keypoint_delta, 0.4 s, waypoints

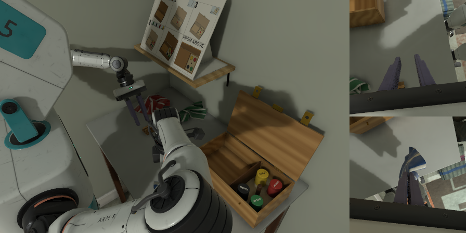R -42 626 423, 0 100 0, 7 0 -100, 3. L -178 658 765, 29 87 -41, -81 0 -58, 35. Base. Camera 818, -4 64 77, 100 5 0

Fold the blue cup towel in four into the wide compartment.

R482519486506500495494500505 L500500500
